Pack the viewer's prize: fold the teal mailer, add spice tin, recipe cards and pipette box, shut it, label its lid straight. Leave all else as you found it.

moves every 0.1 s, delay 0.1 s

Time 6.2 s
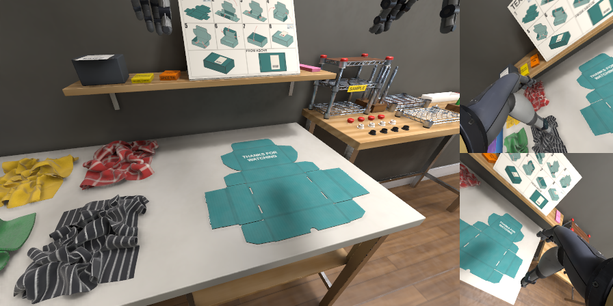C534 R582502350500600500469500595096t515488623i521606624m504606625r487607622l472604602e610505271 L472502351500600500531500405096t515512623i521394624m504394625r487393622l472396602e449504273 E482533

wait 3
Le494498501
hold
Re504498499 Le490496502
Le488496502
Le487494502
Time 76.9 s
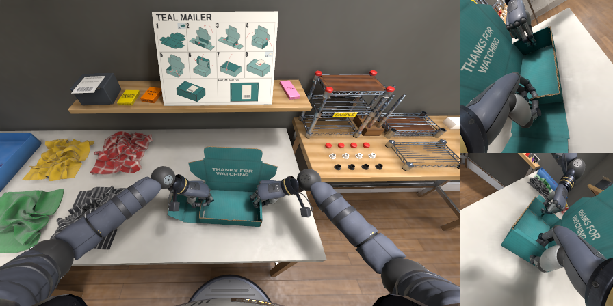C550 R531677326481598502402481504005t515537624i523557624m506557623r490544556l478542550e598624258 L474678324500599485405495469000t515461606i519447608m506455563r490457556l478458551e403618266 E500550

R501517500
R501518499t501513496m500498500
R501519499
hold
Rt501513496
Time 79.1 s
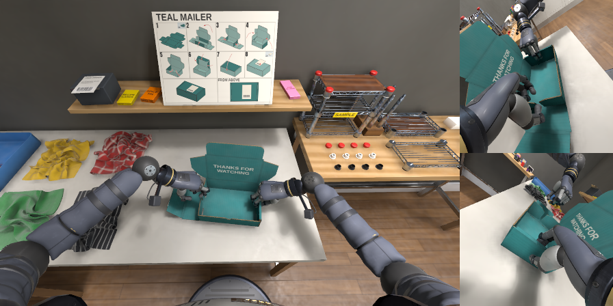C550 R531677326471596503405471504006t516537624i523558624m506558623r490544557l478542550e597625256 L470661324509599495403508476014t517473607i517433608m506457573r490461563l478460558e394613263 E500550

L481495502511509488500t500504500i500496500r500499502l501501502
L481495502511509488500t500504500i500497500
L481496503511509488500t500504500i500497500
L480496503512509488500t499504500i499496500
L481496502512509488500t499503500
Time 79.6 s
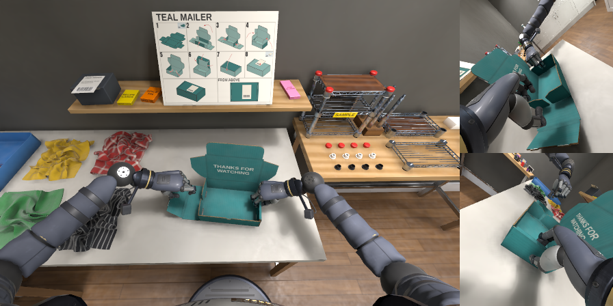C550 R531677326471596503405471504006t516537624i523558624m506558623r490544557l478542550e597625256 L461657326529595510405530494021t517479607i517428608m506457574r490460566l479461560e388610254 E500550

L481496502511510488500t499503500i499496500
L482496503511510488500t500503500
L483496503511509488500
L489498502507505493500
hold
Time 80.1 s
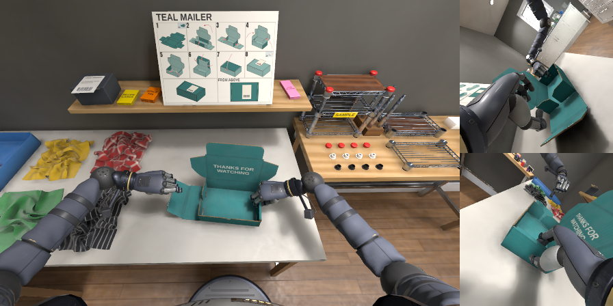C550 R531677326471596503405471504006t516537624i523558624m506558623r490544557l478542550e597625256 L451654327554581524416550520029t516483607i516423608m506457574r490460566l479461560e388613250 E500550

hold
hold
Lt500500501i500499502m500500501
Rt500511496 Lt501504508i500493510m499499512
Lt502513515i502482516m498490532
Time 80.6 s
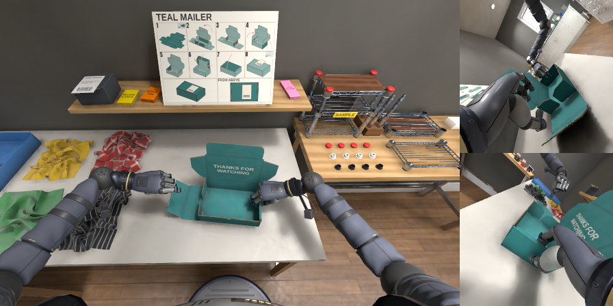C550 R531677326471596503405471504006t516537624i523558624m506558623r490544557l478542550e597625256 L451654327554581524416550521029t516484607i516422609m506457575r490460566l479461560e389613250 E500550

Lt497523515i505476513m499462546
Lt498523508i507481506m501441537
Lt499514502i506491501m502455518
Lt500505500m502474502
Lt500503500i501500500m500489500
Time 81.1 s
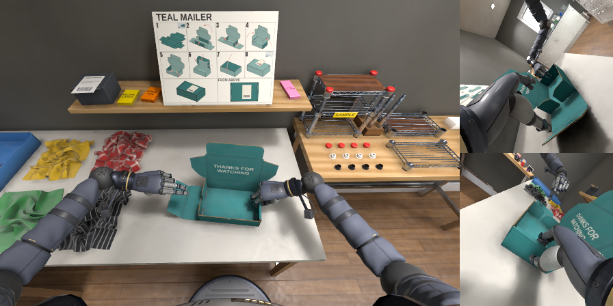C550 R531677326471596503405471504006t516537623i523558624m506558623r490544557l478542550e597625256 L451654327554581524416550521096t516510624i523394624m506402626r490460566l479461560e389613250 E500550

hold
Lm500496500
L497512504502503497500
L491533510505507493500
L491545510505507492500
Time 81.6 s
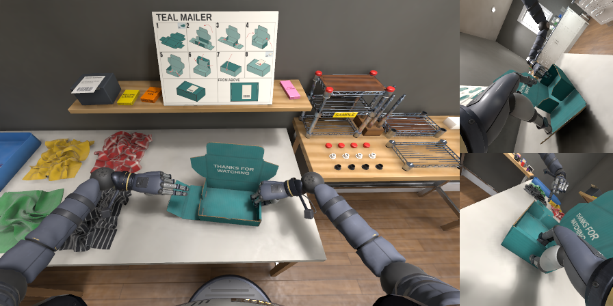C550 R531677326471596503405471504006t516537623i523558624m506558623r490544557l478542550e597625256 L450657328557578524418552524096t516512623i523396625m506394625r490460566l479461560e390614251 E500550

L496543506503504494500
L504534501
L515524499
L523514498
L527507498
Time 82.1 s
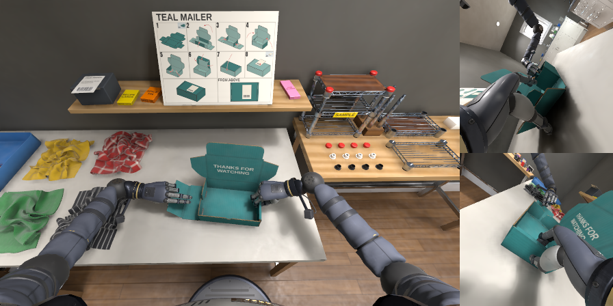C550 R531677326471596503405471504006t516537623i523558624m506558623r490544557l478542550e597625256 L453675330564573524424557531096t516512623i523396625m506394625r490460566l479461560e402621259 E500550

L525502499
L521500499e503503499
L514497499499500499500
L507491500499501497500i501497499
L504486500500502495500
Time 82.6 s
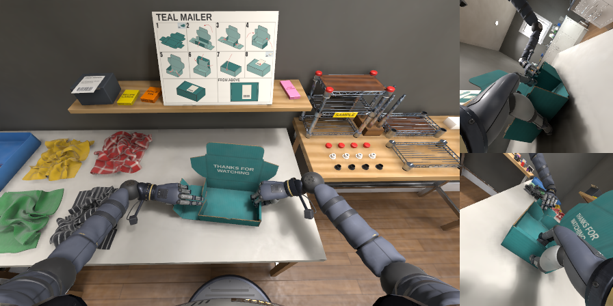C550 R531677326471596503405471504006t516537623i523558624m506558623r490544556l478542550e597625256 L463675328564573523424558530096t515513622i523396625m506394625r490460566l479461560e405623258 E500550

L504483500500502494500
L505482500499503492500t499496501i500501500m500501500
L506481500499504491500
L508481501498505489500t500491503i500501500
L511483501496505488500t500486505i500502501m500503501r500500499l500500499
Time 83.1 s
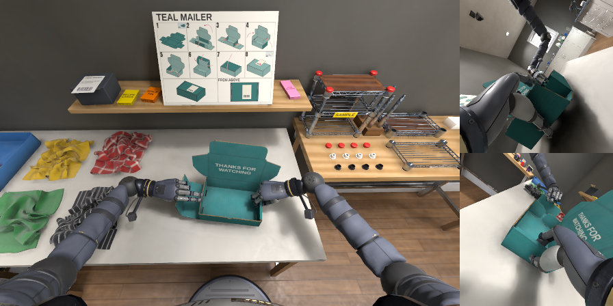C550 R532677326471596503405470504006t516537623i523558624m506558623r490544556l478542550e598625256 L465666328573565520432566533096t515517620i524396625m506394625r490460566l479461560e405623258 E500550

L513487503494504488500t500485506m500504501r500500498l500500498
L514491504492504490500r500500497l500500497
L514493505489503492500r500500497
L514495505487502494500l500499498
L513497506487502496500t500492502i500502501m500502500
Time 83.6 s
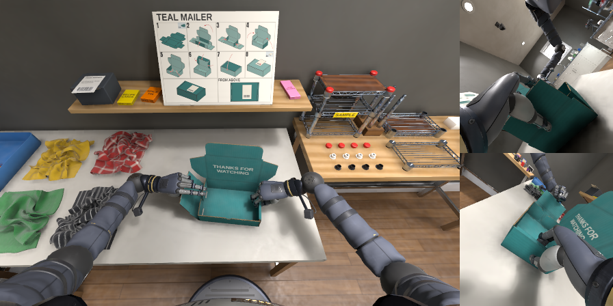C550 R531677326471596503404471504006t516537623i523558624m506558623r490544557l478542550e597625256 L471659328584553508447580528095t515508624i524397625m506398626r490459563l479461557e411624264 E500550

L512500506487501497500
L510501506488500498500
Rt501511497 L508503504491500498500
L505504503494500499500i500501500
L502505503496500500500
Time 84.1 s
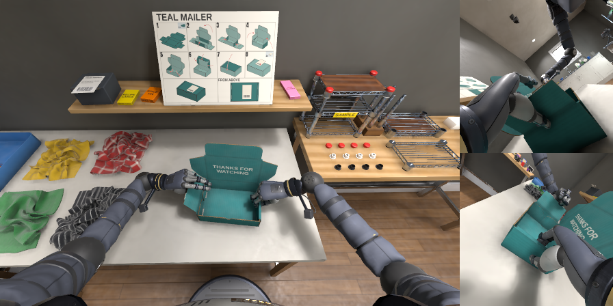C550 R531677326471596503404471504006t516537624i523558624m506558623r490544557l478542550e597625256 L476658331587549496452587511087t515502626i524400626m506400626r490459562l478460556e416624269 E500550

L500505502496500500500t500497500m500501500
L500505502
L500505502497500500500
L500505502497500500500t501498500i500501501m500502500r500500501
Rm499497499 L500506502497501501500
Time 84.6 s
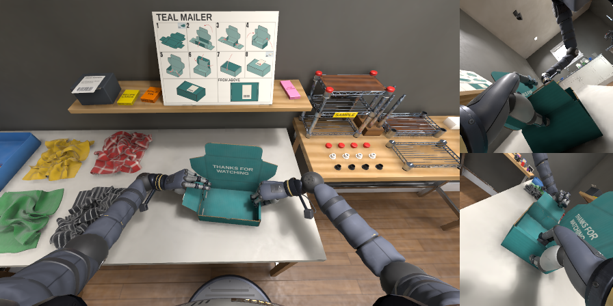C550 R531677326471596503404471504006t516537624i523559624m506559623r490544557l478542550e597625256 L475660331587549493451587506083t514499626i524401626m506401626r490459561l478460556e418624271 E500550

L500506502498501502500
L500507502499500503500t500498500i500502500m500501500
L500507501500500503500t500497500i500502500m500502500r500500501
L501507501500500503500t500496500i500502500m500503500r499500500l501500499
L502507500500501503500t500495500i500503500m500504500
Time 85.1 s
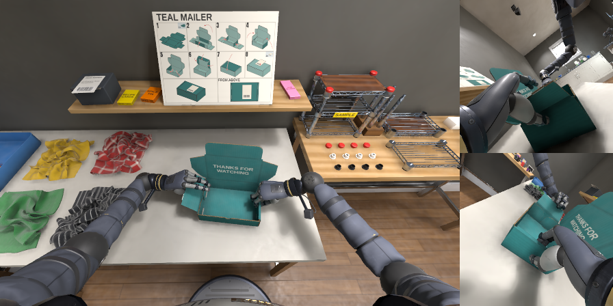C550 R531677326471596503404471504006t516537624i523559624m506558624r490544557l478542550e597625256 L474662332584553493447585505077t515495626i524404627m506403626r490459560l478460556e418623271 E500550

L502507500500501505500t500494500i500504500m500504500r499500500e495498500
L502508501500500508500t500493499i500504500m500504499r500500501e491497498
L503508500500500512500t500492499i500505500m500505499r500500501l500500499
L505509500500500515500t500492499i500506500m500506499r500500501
L506509500501500517500t501489498i500509499m500509499r500500499
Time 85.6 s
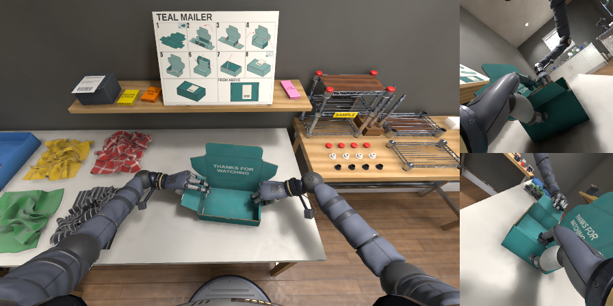C550 R531677326471596503404471504006t516537624i523559624m506558624r490544557l478542550e598625256 L474666331575566493435575506061t515486625i524410627m506410625r490458560l478459554e414622270 E500550

L505508501501500518500t501493499r500500499
L503507500501500514500t500499499m500504500r500500501l501500501
Rt500510497 L502505500500500507500r500501502l501501502
Lt500501500
L501504501t500493499i500506499m500506499
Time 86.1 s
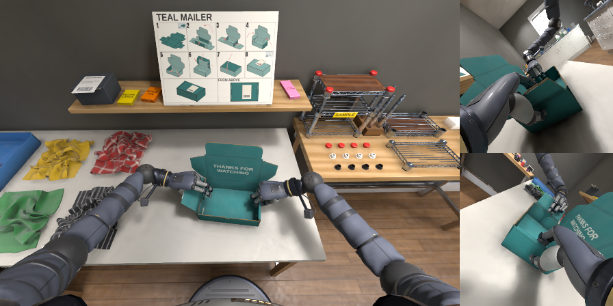C550 R531677326471596503404471504006t516537624i523559624m506558624r490544557l478542550e597625256 L475668331558581495419559508048t516481624i523418626m506418625r490458560l479459554e408620268 E500550

Lt500491499i500507499m500507499r500501501
Lt500490499i500507500m500507500
Lt500491499i500505500m500505500
Lt500491499r500501500
Lt501490498i500503499m500503499l500501500
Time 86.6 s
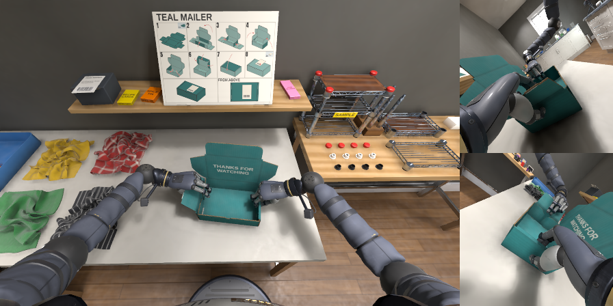C550 R531677326471596503405471504006t516537624i523559624m506558624r490544557l478542550e597625256 L475668332558581495419559509035t515476624i523427625m506426624r490458560l479459555e408620268 E500550

Lt501489497
Lt501488497i499502499m500502499r500501499l500500499
hold
L501500501498499496500t500492499i500500501m500500501r500501500l500501500
L500497501498499491500t500501500i501496501m500497501r500502503l500500502
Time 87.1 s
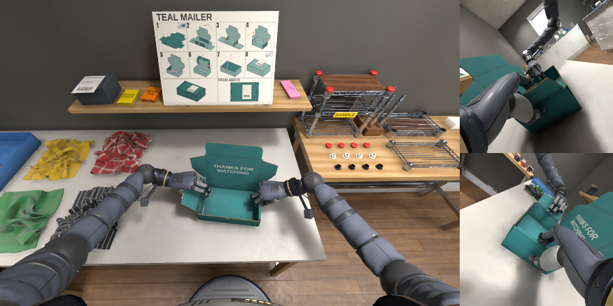C550 R531677326471596503405471504006t516537624i523559624m506558624r490544557l478542550e597625256 L475669331558581495419558509030t516475623i523430624m506429623r490457560l478459554e408620268 E500550

L500495501497499488500t500512501i501489501m500489502r500501503l501502505
L499494501497499488500t500506501i501495501m500495502
L499494501498500488500t500512500i500490500m500490501r500500502l501502504
L499494501499500488500t500505500i500498500m500498500r500500502
L499494502499500489500t500512500i500490500m500490500l500500502
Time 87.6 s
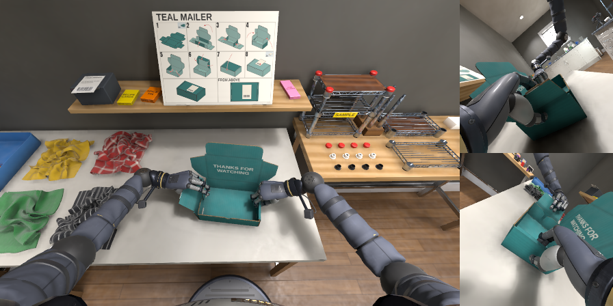C550 R531677326471596503405471504006t516537624i523559624m506558624r490544557l478542550e597625256 L475665331573568493433574507056t515490624i524419625m506419626r490458564l479461559e412622269 E500550

L499494502499500489500t500516499i500487500m500487500r500501501l500500501
Rt499510497i499495499 L500493501500500489500t500515499l500499500
L501493500501500490500t500510499l500500499
L502493499501500491500t500503500r500501501
Ri499495498 L503493499502500491500t500498500
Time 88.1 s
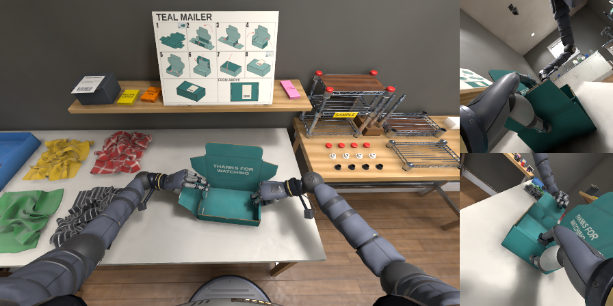C550 R531677326471596503405471504006t516537624i523559625m506558624r490544557l478542550e597625256 L475661331585553493448585507091t515512623i524405625m506405625r490459565l479461560e416623270 E500550

Rm501498499 L503494499502500491500t500494501
L503494500502500491500t500496501i500502500m500502500
L502497501500501494500t500487503i500504500m500504500r500500499
L500501501t500487503r500499498l501500498
L500504502498500499500r500500497
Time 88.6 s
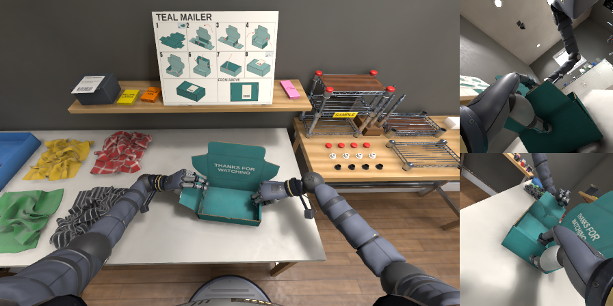C550 R531677326470596503405470504006t516537624i523558624m507558624r490544556l478542550e597625256 L475658331591542494459591510086t515509623i524408625m506408625r490460566l479461560e419624271 E500550

L500505502497500499500r500500497l500500498
L500505502497500500500t500490501i500503500m500503500r500500498l500499498
L500505502497500500500t500490501r500499498
L500505503497500500500t501489501i500504501m500504500r500499498l500499498
L500505502t501488500i500504500m500504499
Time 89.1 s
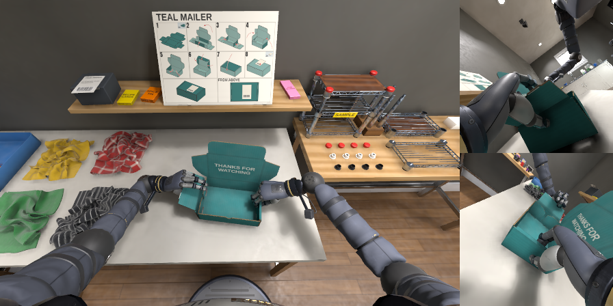C550 R531677326470595503405470504006t516537624i523558624m507558623r490544556l478542550e597625256 L474660331591542492459591506073t514500625i524412625m506411625r490459562l479460557e421623273 E500550

L501505502499500502500t501488500i500505500m500504499r500500498
L501506501499500503500t501488500i499505500m500505500l500500499
L501506501500500503500t501486500i499507500m500507500r500499498
L500507501500500503500t501485499i500507499m500508499l501500499
L500506501500500503500t500492499i500504499m500504499
